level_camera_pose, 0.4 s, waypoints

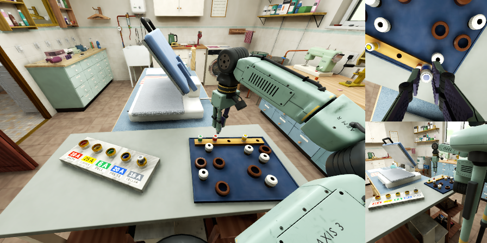R 153 338 430, 1 100 0, -89 1 -46, 20. Base. Camera 503, 0 60 80, 100 0 0
R538584358501600500411501454020 B500500500

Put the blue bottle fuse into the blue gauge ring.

R501584350500600500411500454017
